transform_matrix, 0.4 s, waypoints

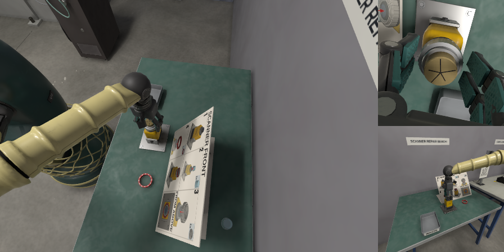R 687 -240 140, 1 0 -100, -92 38 -1, 66. Camera 792 -607 813, 7 44 -89, 99 -12 2
matrix: -0.380 -0.925 0.006 0.687 -0.925 0.380 0.001 -0.240 -0.003 -0.006 -1.000 0.140; gripper: 0.066

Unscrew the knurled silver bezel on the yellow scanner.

matrix: -0.410 -0.912 0.006 0.686 -0.912 0.410 0.001 -0.241 -0.003 -0.005 -1.000 0.140; gripper: 0.043
